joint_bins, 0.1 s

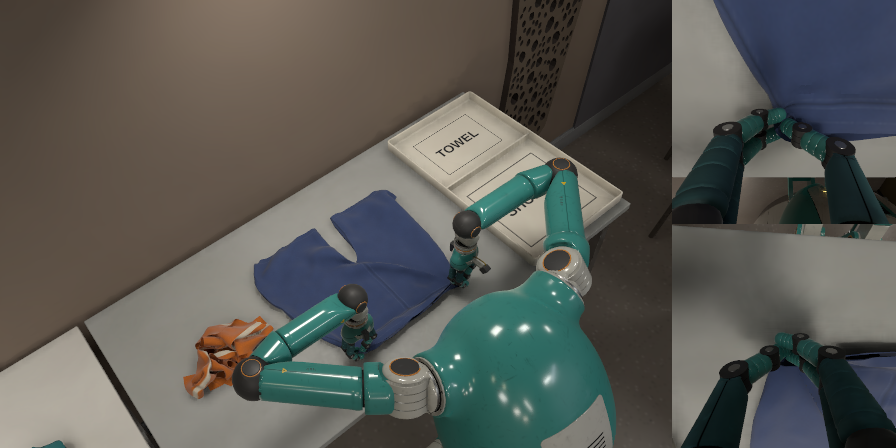R joints 93 72 -64 141 91 -89 -8, 329 -167 830, -6 0 -100, -15 99 1, 0, tips 0 -2 145, 12 -2 144, -12 8 149. L joints 93 77 -65 142 -89 86 -3, 327 187 826, -6 -1 -100, 1 -100 1, 0, tips 0 4 142, 12 -6 145, -12 -8 145. Torso joints 381. Base. Camera -383 630 2367, 55 -32 -77, -57 -82 -7

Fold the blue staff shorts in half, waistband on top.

128 128 128 128 128 128 128 0 128 128 128 128 128 128 128 128 128 128 128 128 128 129 128 127 47 128 133 128 128 124 128 128 124 128 128 128 128 128
